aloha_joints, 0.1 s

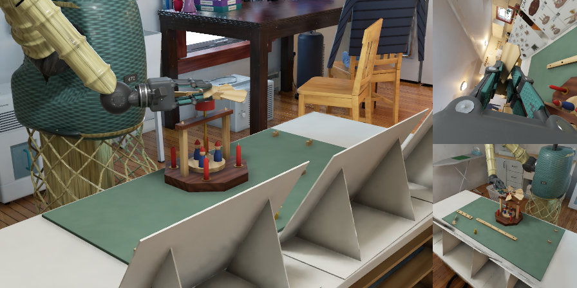R joints 150 38 2 129 -80 54 96, 686 -179 277, 60 80 1, 2 0 -100, 20. Torso joints 572. Base. Camera 1742 -1377 702, -61 72 -34, 77 64 -2
[2.611, 0.670, 0.038, 2.246, -1.402, 0.948, 1.682, 0.18, 0.572, 0.000, 0.000, 0.000]

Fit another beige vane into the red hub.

[2.600, 0.666, 0.043, 2.241, -1.396, 0.947, 1.679, 0.10, 0.572, 0.000, 0.000, 0.000]
